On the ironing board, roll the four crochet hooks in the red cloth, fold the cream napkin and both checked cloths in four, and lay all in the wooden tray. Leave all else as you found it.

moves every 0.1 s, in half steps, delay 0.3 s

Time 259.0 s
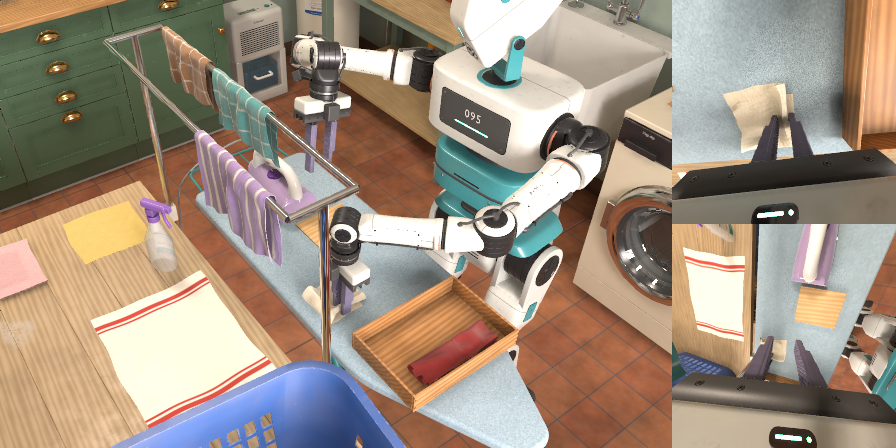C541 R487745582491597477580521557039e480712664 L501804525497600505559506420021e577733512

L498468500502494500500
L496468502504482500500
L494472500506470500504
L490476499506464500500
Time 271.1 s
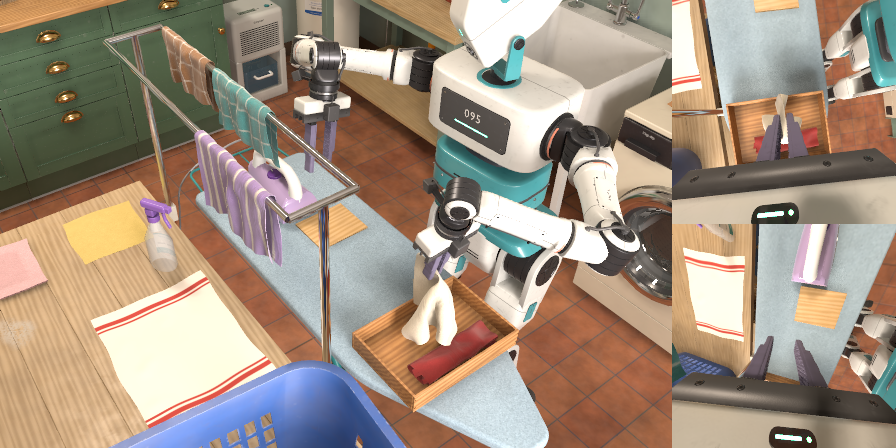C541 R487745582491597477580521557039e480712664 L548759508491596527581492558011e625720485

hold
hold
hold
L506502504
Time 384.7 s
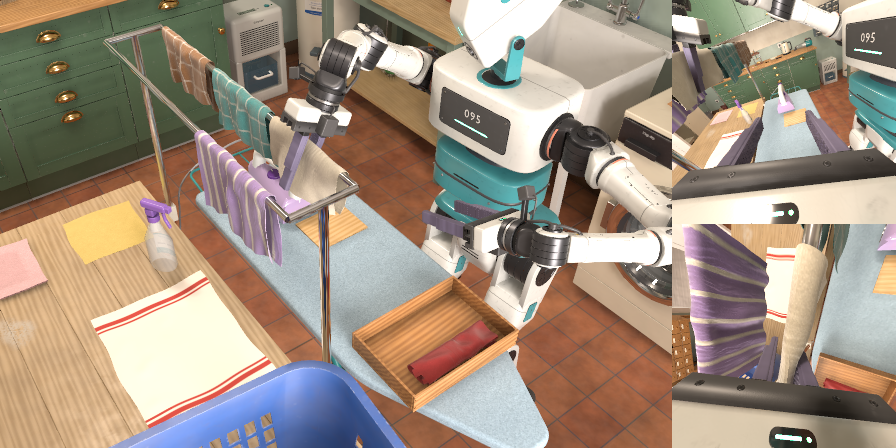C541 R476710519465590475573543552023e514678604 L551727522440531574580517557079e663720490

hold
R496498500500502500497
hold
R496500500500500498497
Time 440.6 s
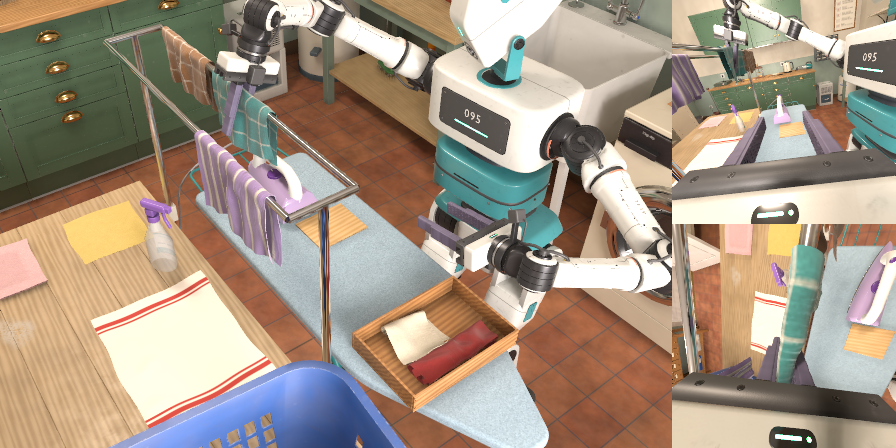C541 R441712571470593478575537554016e491679649 L549730522442517580581503558069e657737490

R510468505
R512464507498500502500e506494506
R512464507498500504500e505494508
R511466509498500504500e505492508
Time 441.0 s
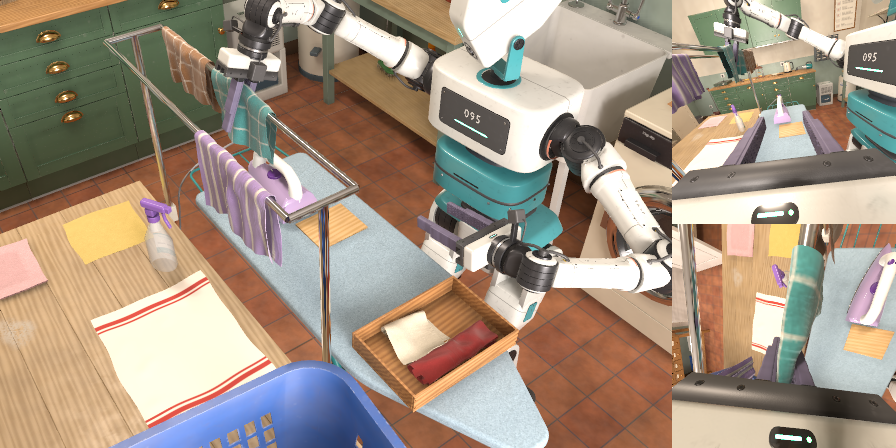C541 R441710572469592478575538554016e492677649 L548730522442517580581503558069e657737490

R513466509498500504500
R513466509
R513468509498500502500
R513468509498500504500
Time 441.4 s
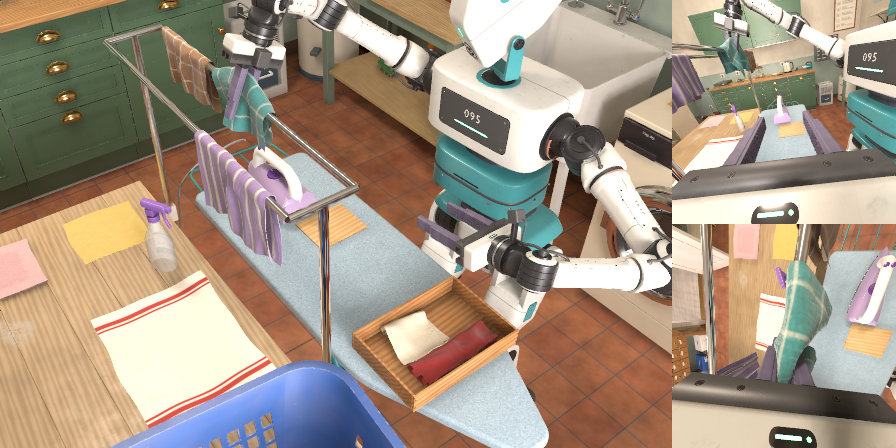C541 R443704573467591477574541553016e493676651 L548730522442517580581503558069e657737490

R513468509498500504500
R513468509498500504500
R515470509498500504500
R515470509498500504500
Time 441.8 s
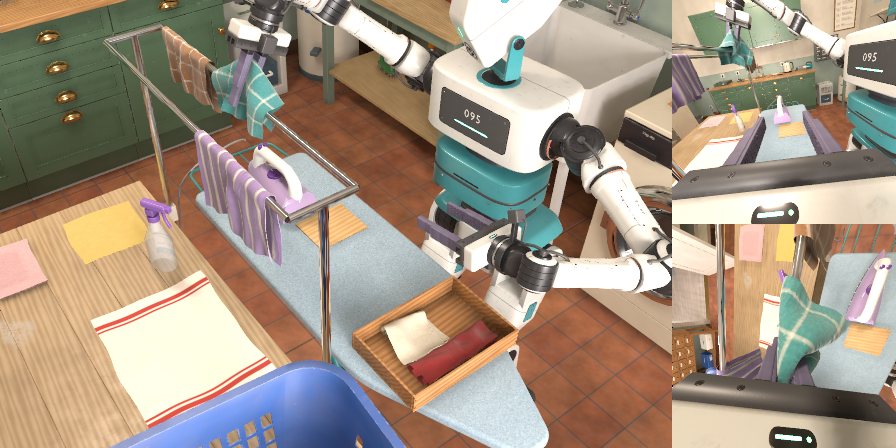C541 R446696575464590475573544552016e495673652 L548730522442517580581503558069e657737490

R513472509498500504500e503496508
R511476509
R506486506498502502497
R502492502
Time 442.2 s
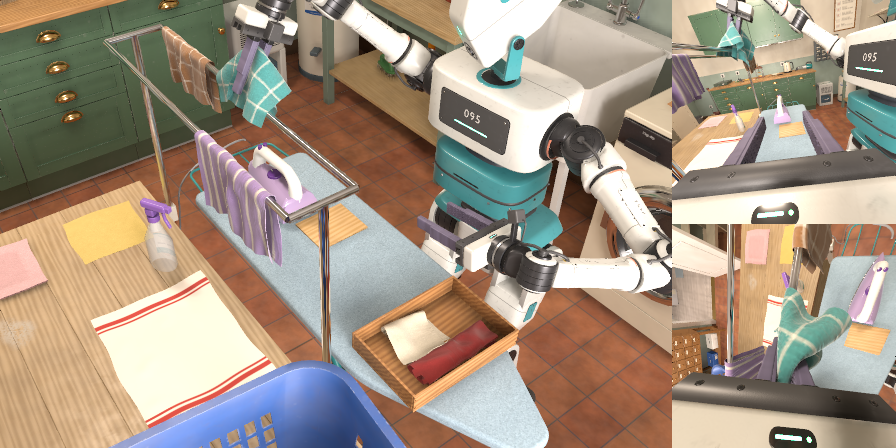C541 R448689577462588473572547552016e497670654 L548730522442517580581503558069e657737490

R502498502500500500500
R500502500500500500497
R500502500500500500500
hold
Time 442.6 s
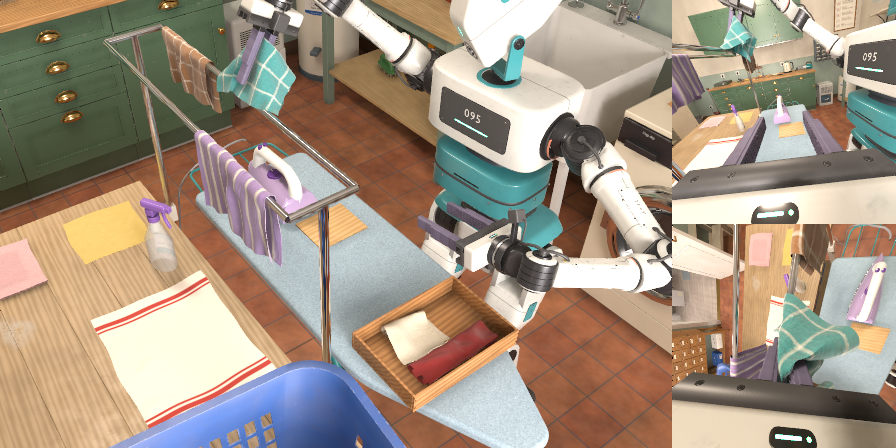C541 R450686578460587472571549550014e497669655 L549730522442517580581503558069e657737490

R500500500
hold
hold
hold
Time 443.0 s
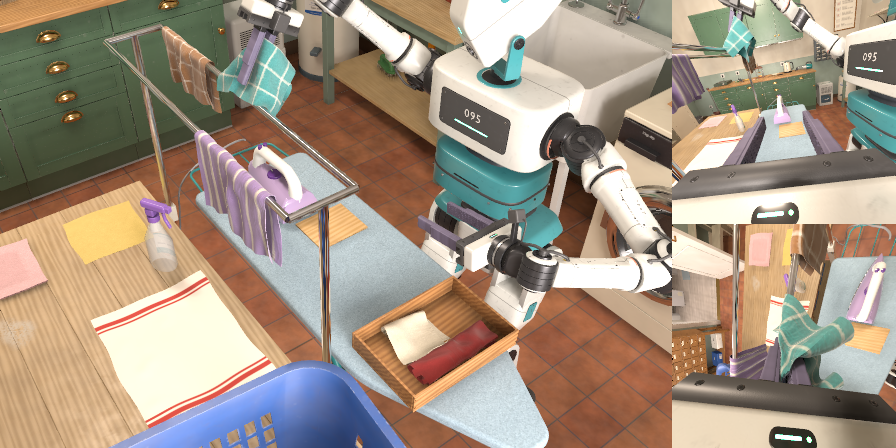C541 R450686578460587472571549550011e497669656 L549730523442517580581503558069e657737490

hold
hold
hold
hold
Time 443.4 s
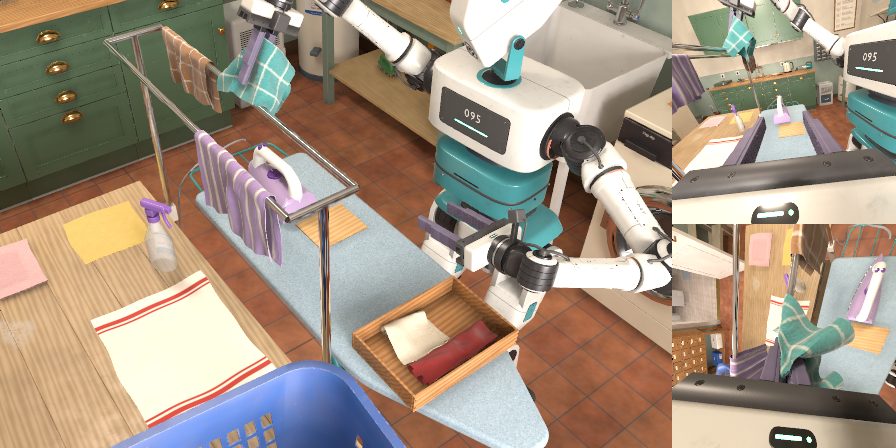C541 R450686578460587472571549550011e497669656 L549730523442517580581503558069e657737490

hold
hold
hold
hold
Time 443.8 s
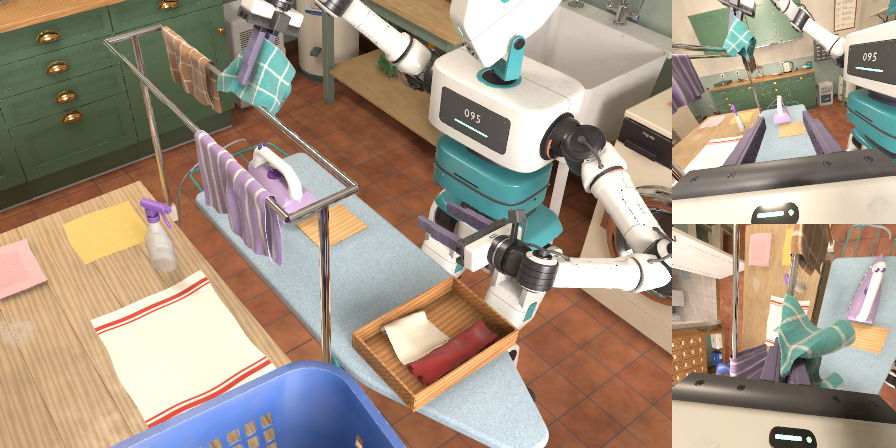C541 R450686578460587472571549550011e497669656 L549730522442517580581503558069e657737490

hold
hold
hold
hold
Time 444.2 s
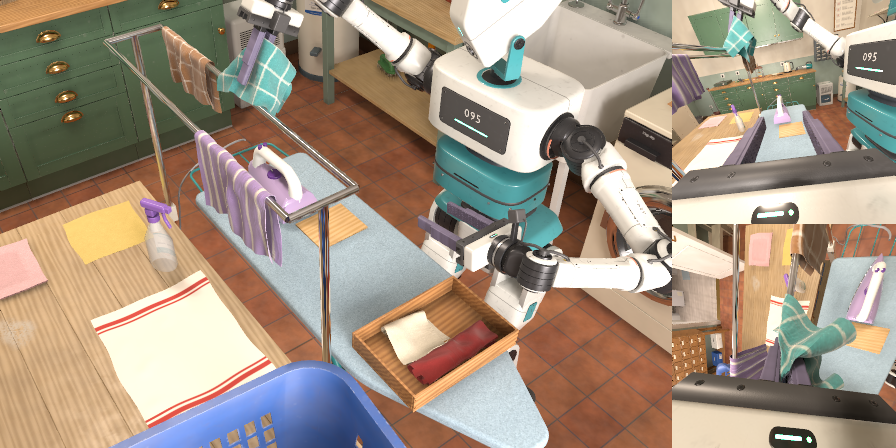C541 R450686578460587472571549550011e497669656 L549730523442517580581503558069e657737490

R502492502498498502497
R506484504496498506500
R510470507491496511500
R514458507487494517500
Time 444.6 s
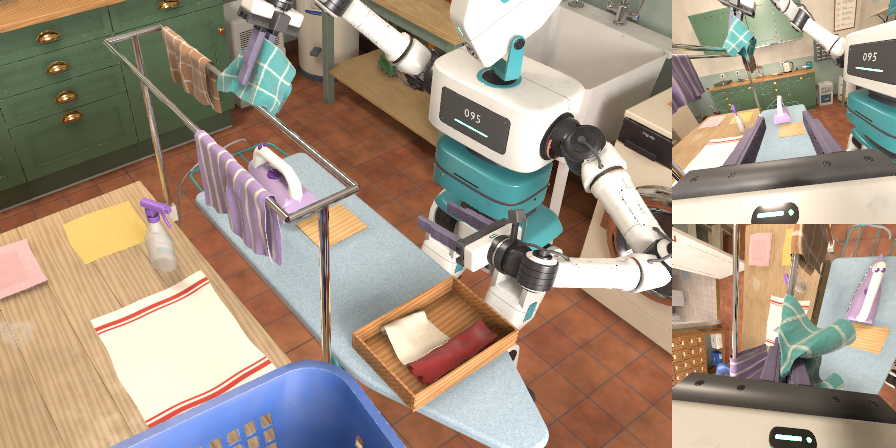C541 R450685578460587472571549550011e497669656 L549730522442517580581503558069e657737490

R519452509485492519500
R523454510482492521500e502510550
R524464508480490523500e496520554
R524478506482486521500 L500500500
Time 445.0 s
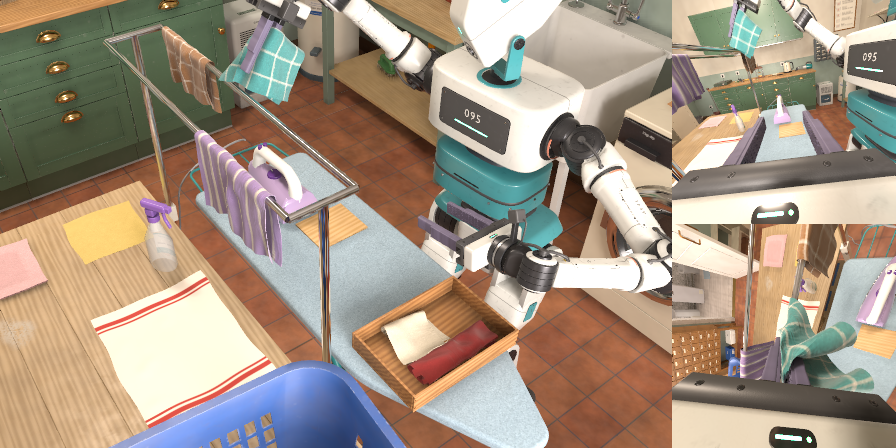C541 R453678579452580464564560549009e498669662 L549730522442517580581503558069e657737490

R526490502483482515500
R530498500485476509500
R532502498485474507500
R534506494485474507500
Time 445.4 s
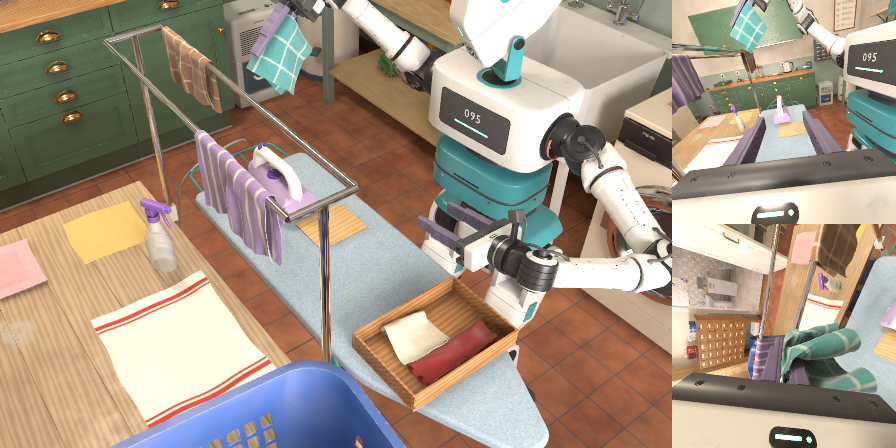C541 R458671581445565448548576544009e498672674 L549730523442517580581503558069e657737490

R537508493485472509500
R537510491485472509500
R539510491485474507500
R541512489485474507500
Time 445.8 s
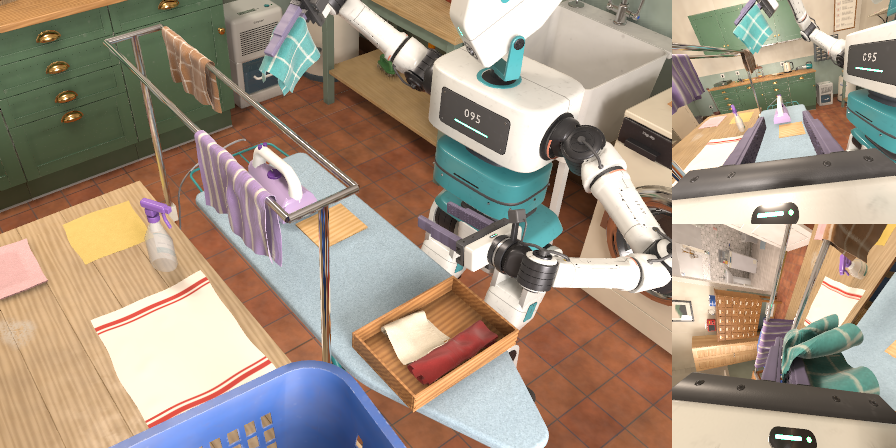C541 R466672580452555431534584543009e497681684 L549730523442517580581503558069e657737490

R541514487485472509500
R539514489485472509500
R541514489485474509500
R541516487485474507500
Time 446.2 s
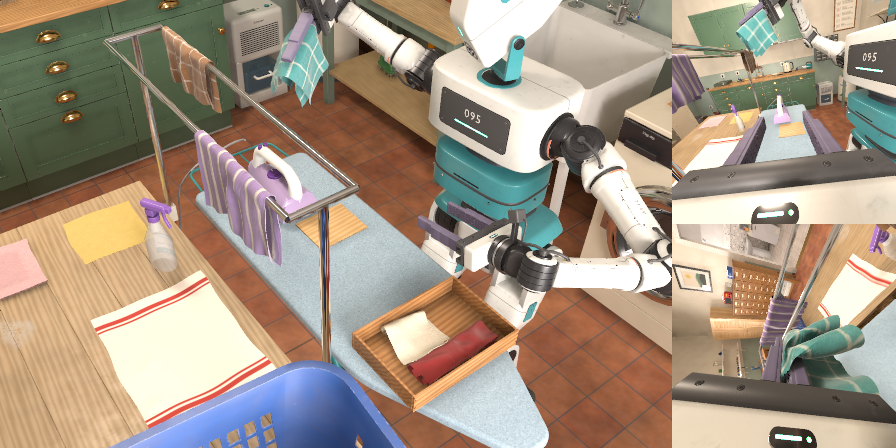C541 R475674578465543417520590538009e496690693 L549730522442517580581503558069e657737490

R541520485486472503500
R541522485488470501500
R543526483488470499500
R545530481488470499500
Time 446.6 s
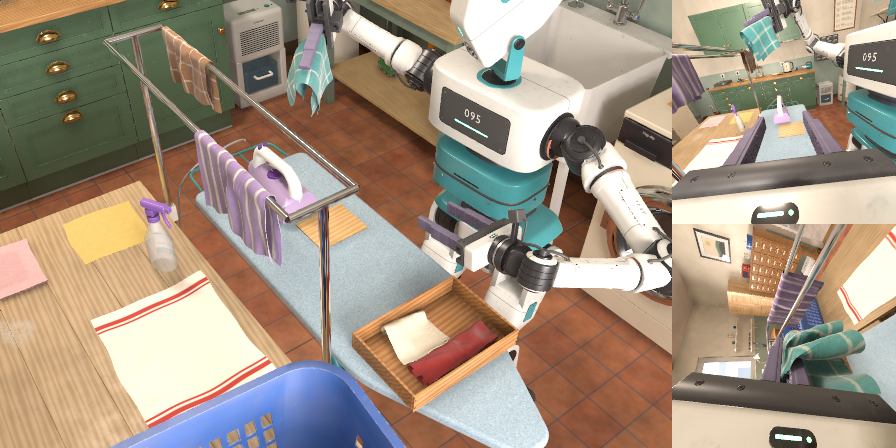C541 R484678575480531407507595530009e497699699 L549730523442517580581503558069e657737490

R547534481488470499500
R547538481488470499500e503516508
R545540481488472499500e504508506
R546538479486472499500e498504498
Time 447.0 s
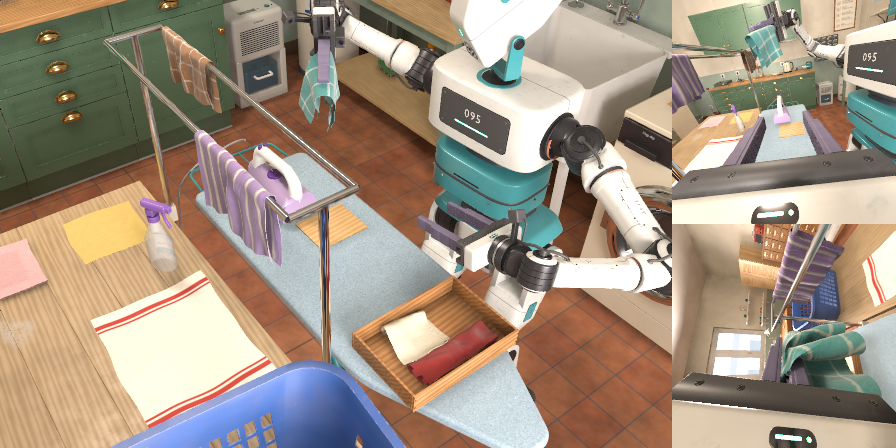C541 R493684571502522402501598522009e497706702 L549730523442517580581503558069e657737490

R546542479488470499500e491504489
R546542479488470499500e485502481
R544540477490472499497e482496475
R544542477492474497500e480492471
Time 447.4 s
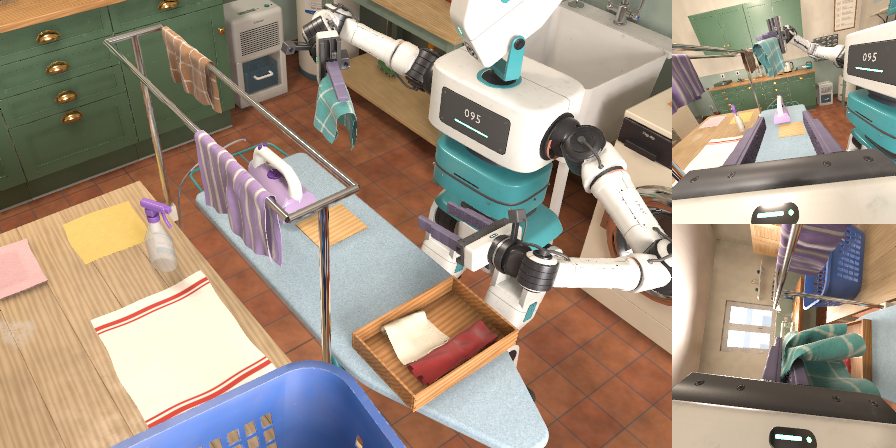C541 R504693567524512404499599512005e497709703 L549730523442517580581503558069e657737490

R544544475492476497500e478490466
R542544475494476498507e475492460
R538542479496478500497e475498456
R531536480494482500500e479496460
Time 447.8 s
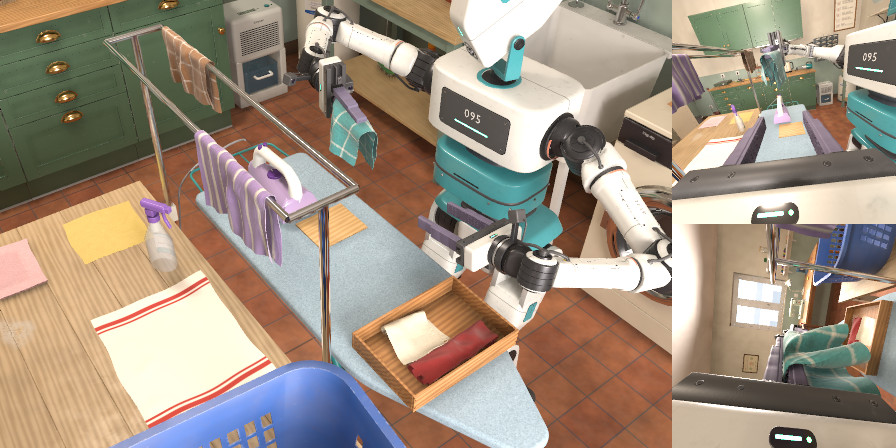C541 R513702562543505410499600505002e494708698 L549730523442517580581503558069e657737490

R523526486496488500500e486494471
R515516491498494500507e491498479
Re497498490
hold
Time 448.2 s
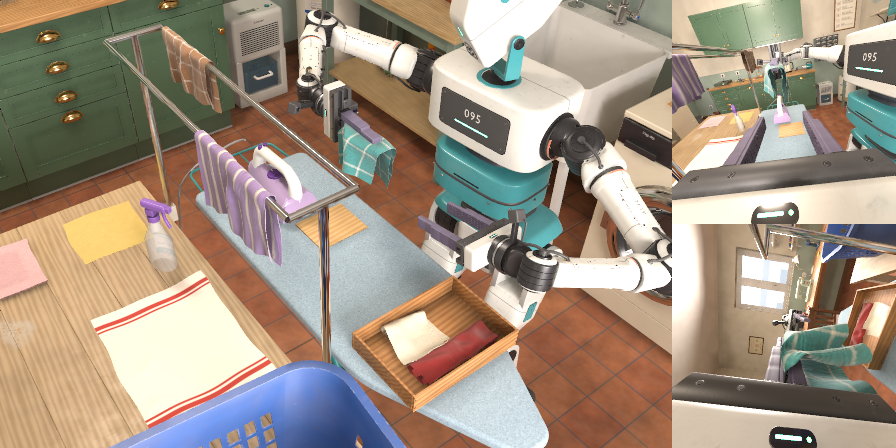C541 R521710557556501417500600501003e488707689 L549730522442517580581503558069e657737490

hold
hold
hold
hold
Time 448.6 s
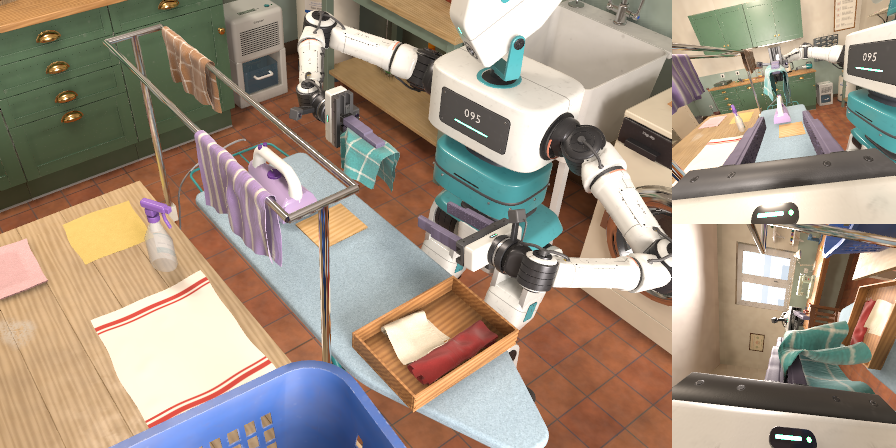C541 R522712556558500418500600500003e487706686 L549730523442517580581503558069e657737490

hold
hold
hold
hold
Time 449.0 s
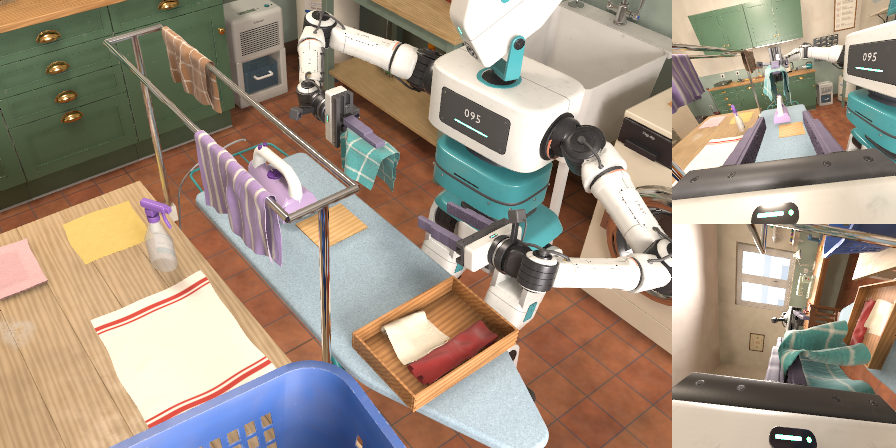C541 R522712556558500418500600500003e487706686 L549730522442517580581503558069e657737490

hold
hold
hold
hold
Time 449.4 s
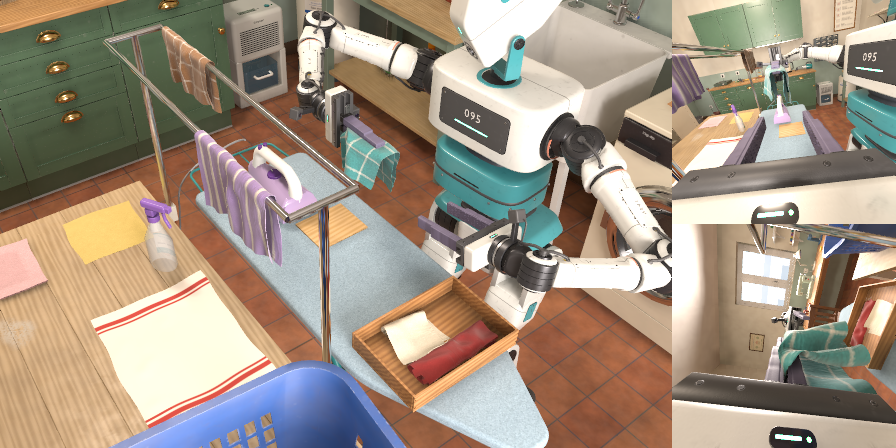C541 R522712556558500418500600500003e487706686 L549730523442517580581503558069e657737490

hold
hold
R500500500500498500500
hold
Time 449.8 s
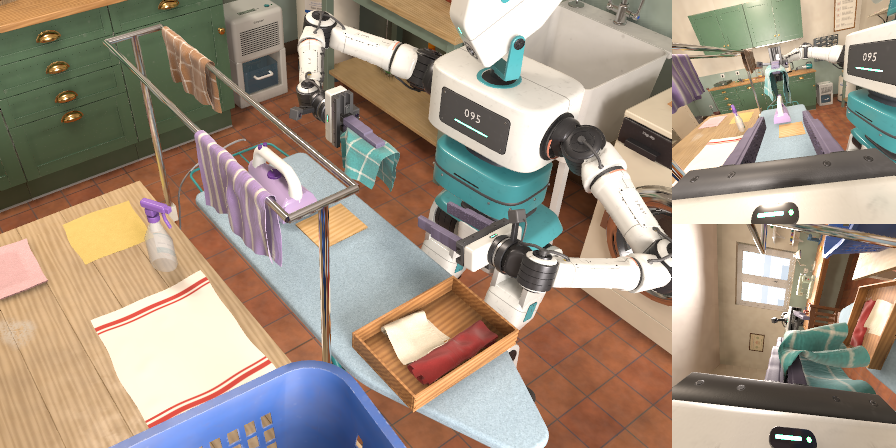C541 R522712556558500418500600500003e487706686 L549730523442517580581503558069e657737490

hold
hold
hold
hold
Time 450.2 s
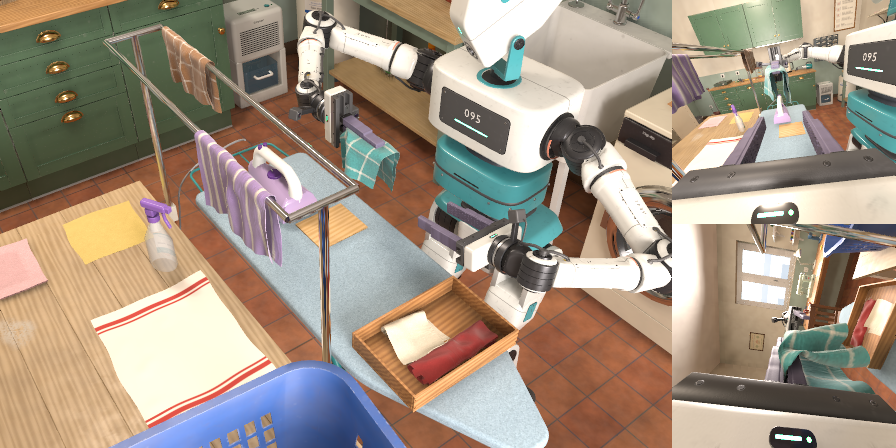C541 R522712556558500419500600500003e487706686 L549730522442517580581503558069e657737490

hold
hold
hold
hold
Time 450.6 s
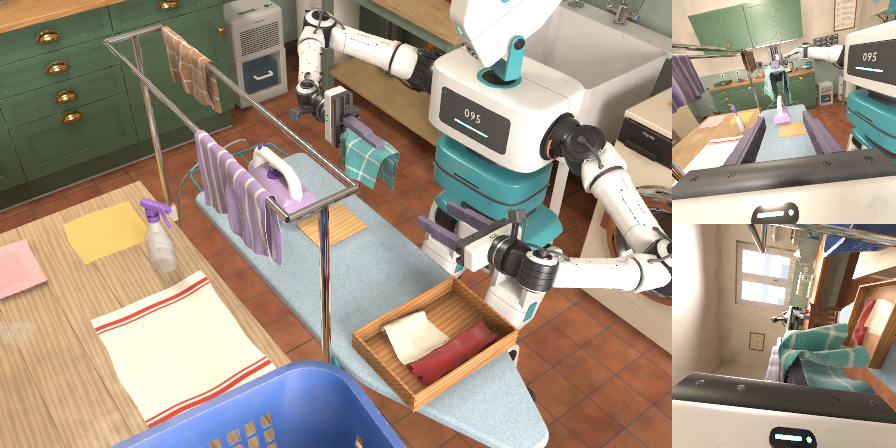C541 R522712556558500419500600500003e487706686 L549730522442517580581503558069e657737490

hold
hold
hold
R500500500500500500513
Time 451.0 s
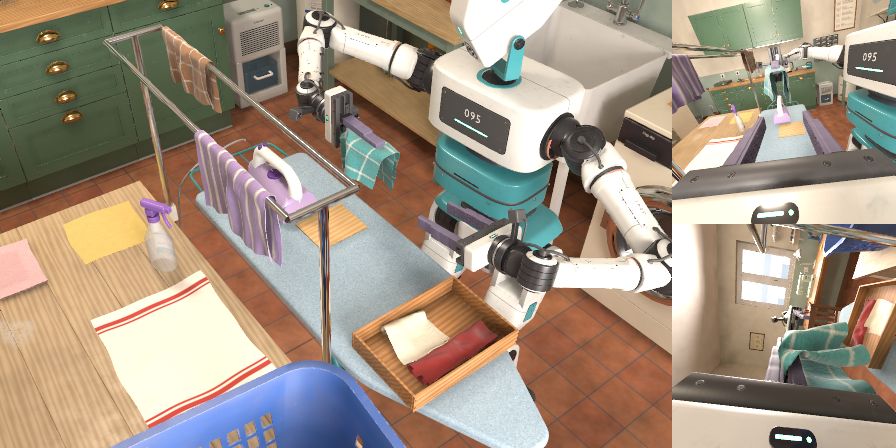C541 R522712556559500419500600500003e487706686 L549730523442517580581503558069e657737490

hold
hold
hold
hold
R500498500e502490500
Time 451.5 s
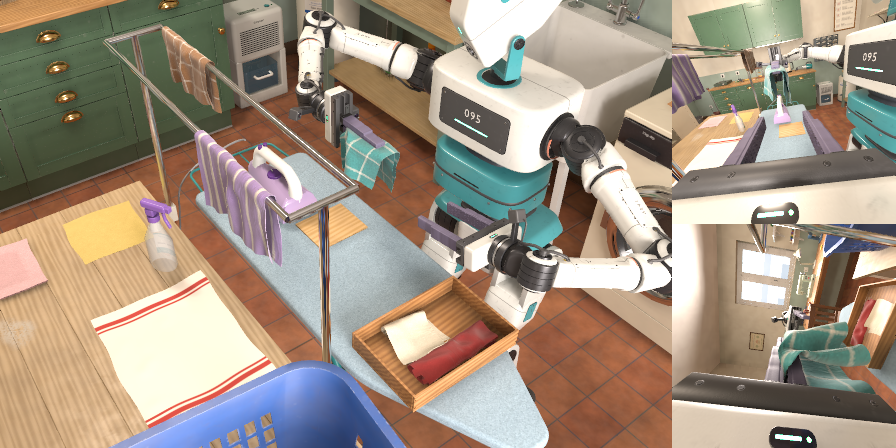C541 R522712556559500419500600500003e487706686 L549730523442517580581503558069e657737490

R500494500e502486498
R502492500e502488500
R502494500e502490500
Re502494500
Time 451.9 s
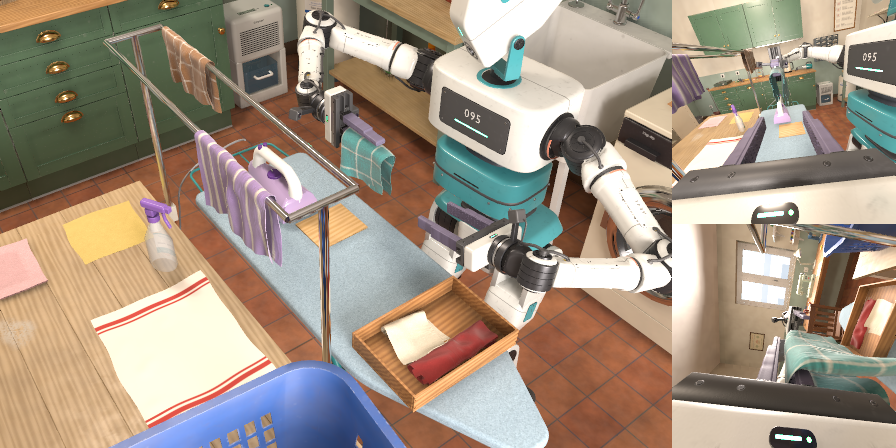C541 R522712556558500419500600500016e487705686 L549730523442517580581503558069e657737490

hold
hold
hold
hold
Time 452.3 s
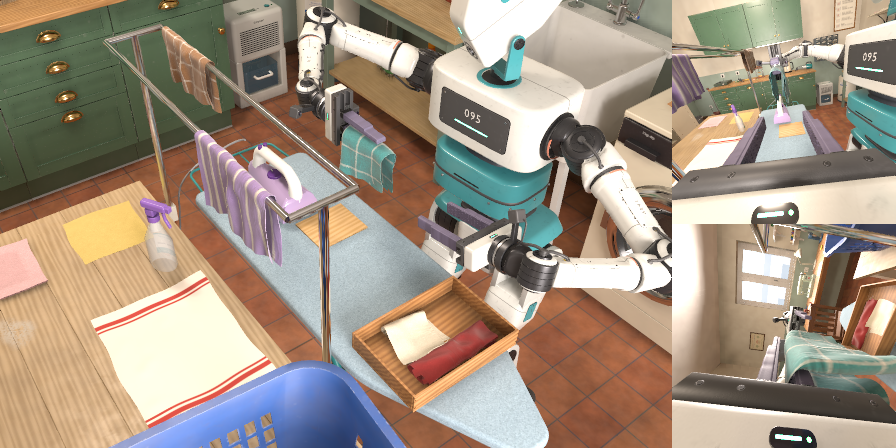C541 R523711556558500419500600500016e488703686 L549730523442517580581503558069e657737490

hold
hold
hold
hold
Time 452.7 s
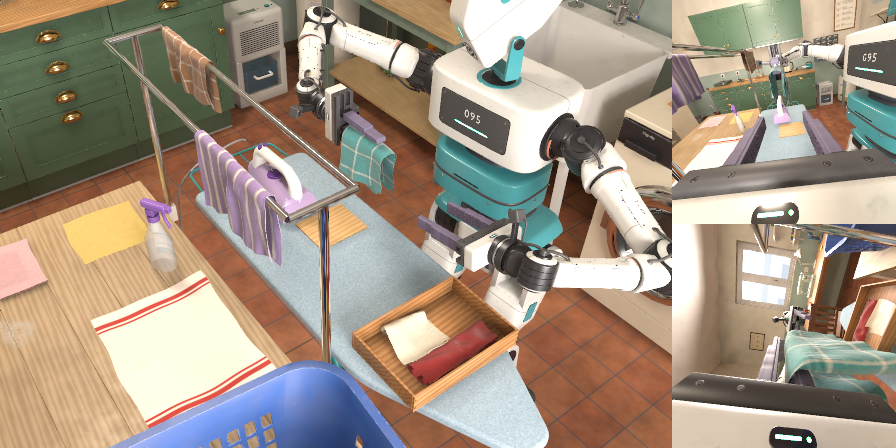C541 R523711556558500419500600500016e488703686 L549730523442517580581503558069e657737490

hold
hold
hold
hold
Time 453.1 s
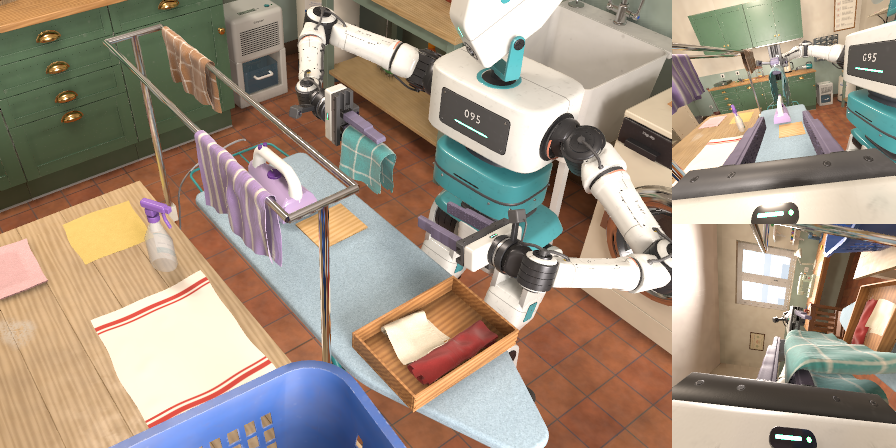C541 R523711556558500419500600500016e488703686 L549730523442517580581503558069e657737490

hold
hold
hold
hold
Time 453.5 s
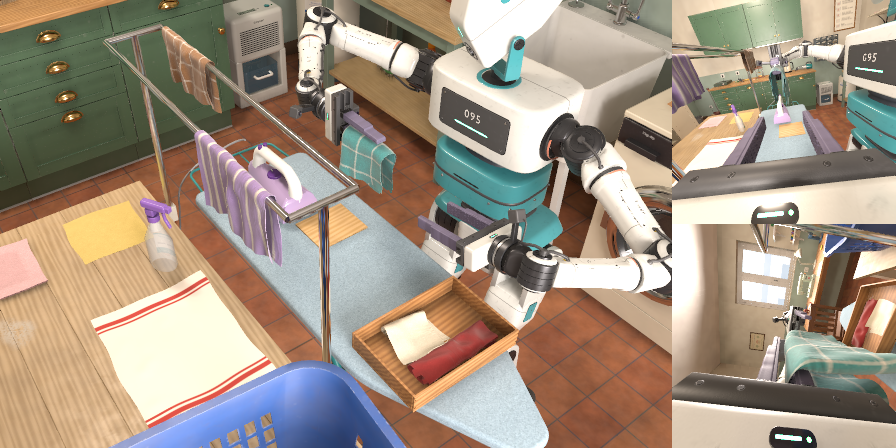C541 R523711556558500419500600500016e488703686 L549730523442517580581503558069e657737490

hold
hold
hold
hold
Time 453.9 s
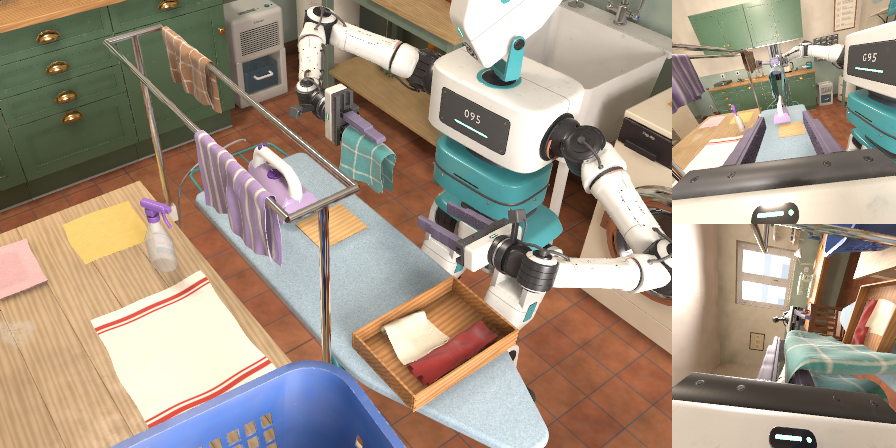C541 R523711556558500419500600500016e488703686 L549730523442517580581503558069e657737490

hold
hold
hold
L496500506500500500503
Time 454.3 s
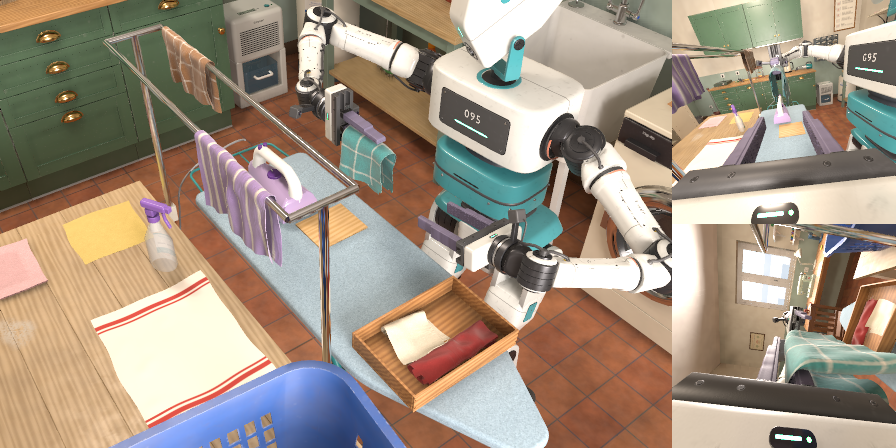C541 R523711556558500419500600500016e488703686 L549730523442517580581503558069e657737490

L489498513502500502505
L480496527504500502500
L471494536506500502509
L463494543508500503500
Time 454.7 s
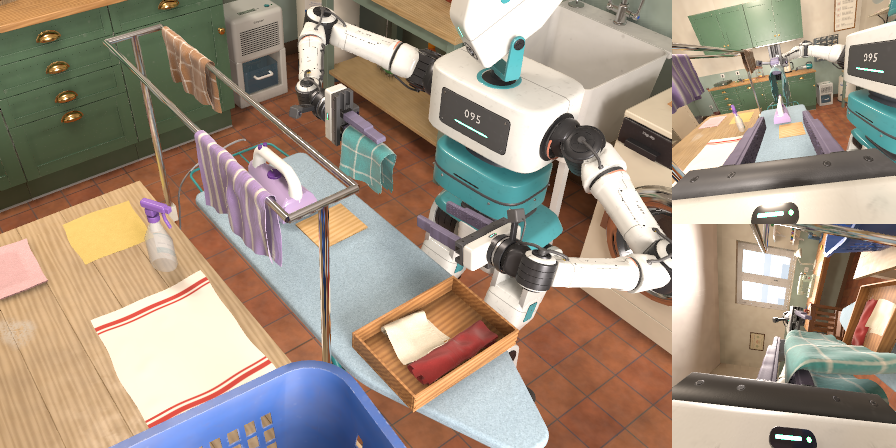C541 R523711556558500419500600500016e488703686 L548730523442517580581503558069e657737490

L458494551508500505504
L456494553508500505500
L458494553510500505500
L458494551510500503500
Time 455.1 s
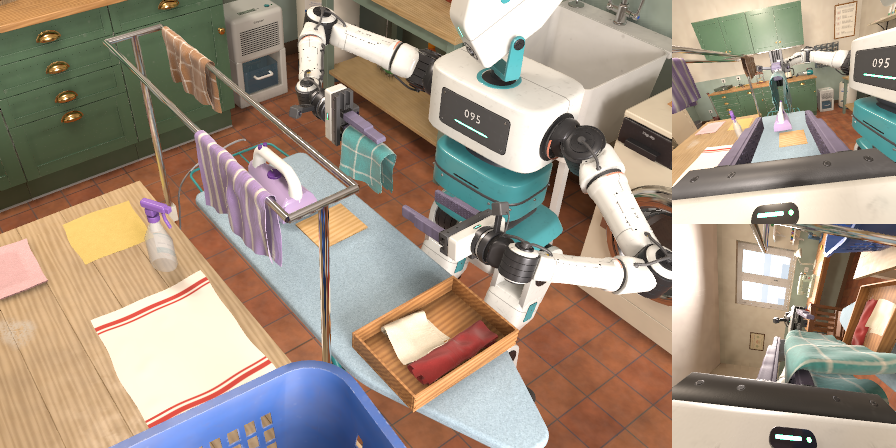C541 R523711556558500419500600500016e488703686 L541729532442511581581502558082e653740489

L458498553508500503500
L460500553
L462500553504500502500
L466498550
